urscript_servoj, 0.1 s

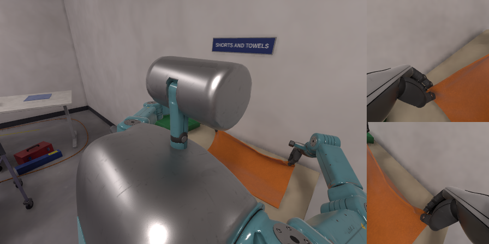R joints 81 18 -54 60 61 -66 16, 690 -103 939, -7 19 -98, 94 34 0, 0, tips 18 42 122, 19 59 125, 3 56 124. L joints 92 51 -79 74 78 -54 28, 667 321 950, 0 -21 -98, -100 0 0, 0, tips 16 -42 123, 25 -54 125, 5 -51 124. Torso joints 254. Base. Camera -110 -242 1438, 60 68 -42, 76 -65 2
servoj([1.4090, 0.3207, -0.9449, 1.0475, 1.0640, -1.1495, 0.2713]) # right
rq_move(255) # right
set_thumb([0.018, 0.042, 0.122]) # right
set_index([0.019, 0.059, 0.125]) # right
set_middle([0.003, 0.056, 0.124]) # right
servoj([1.6001, 0.8826, -1.3798, 1.2857, 1.3631, -0.9511, 0.4939]) # left
rq_move(255) # left
set_thumb([0.016, -0.042, 0.123]) # left
set_index([0.025, -0.054, 0.125]) # left
set_middle([0.005, -0.051, 0.124]) # left
set_torso([0.254])
set_base([0.000, 0.000, 0.0000])

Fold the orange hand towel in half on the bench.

servoj([1.4024, 0.3501, -0.9419, 1.1209, 1.0581, -1.1779, 0.3116]) # right
set_thumb([0.018, 0.063, 0.112]) # right
set_index([0.020, 0.040, 0.117]) # right
set_middle([0.004, 0.049, 0.120]) # right
servoj([1.6112, 0.9132, -1.3755, 1.3425, 1.3551, -0.9722, 0.5234]) # left
set_thumb([0.018, -0.067, 0.111]) # left
set_index([0.019, -0.036, 0.116]) # left
set_middle([0.005, -0.044, 0.120]) # left
